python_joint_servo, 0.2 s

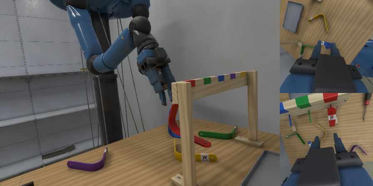R joints -6 17 97 -2 -89 8, 619 -168 1026, 43 0 -90, -4 -100 -2, 48. L joints -27 -5 104 6 -64 -53, 480 -8 941, 48 -34 -81, -87 -28 -40, 34. Torso joints 804. Base. Camera 978 -547 1078, -78 61 -12, 62 78 -9
right.servo_j([-0.106, 0.295, 1.697, -0.042, -1.554, 0.144])
right.gripper.move(0.048)
left.servo_j([-0.467, -0.081, 1.822, 0.101, -1.113, -0.918])
left.gripper.move(0.034)
torso.move(0.804)
base.move(0.000, 0.000, 0.000)

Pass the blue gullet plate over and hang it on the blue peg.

right.servo_j([-0.106, 0.297, 1.694, -0.042, -1.553, 0.144])
left.servo_j([-0.400, -0.030, 1.794, 0.201, -1.239, -0.965])
